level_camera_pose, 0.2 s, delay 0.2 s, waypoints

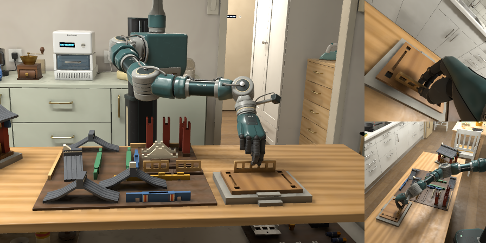R 230 409 1139, 4 100 -3, 12 -3 -99, 1, tips 15 38 124, 23 54 126, 6 54 125, -10 42 56, -22 42 51. Base. Camera 480, 1 25 97, 100 -3 0
R558602535504600497512497401001t500500500i500500500m500500500r500500500l500500500 B500500500

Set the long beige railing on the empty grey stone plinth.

R558602535503600496512496401007t500497500i500503500m500503500l501499501 B499499500
